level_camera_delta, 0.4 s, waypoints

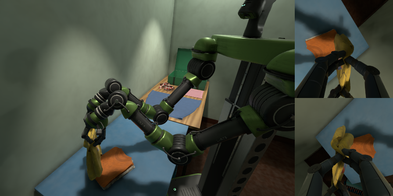R -270 463 572, -21 97 -11, 81 23 54, 0, tips 0 -11 143, 12 3 147, -12 2 146. L -230 463 455, -23 97 -8, -92 -24 -31, 0, tips 0 11 144, 12 -3 146, -12 -3 146. Base. Camera 742, 1 46 89, 100 -2 0

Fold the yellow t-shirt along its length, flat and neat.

R501499501500500500500t500524487i500478487m500481488 L501499501500500500500t500475486i500521488m500520489 B485498416
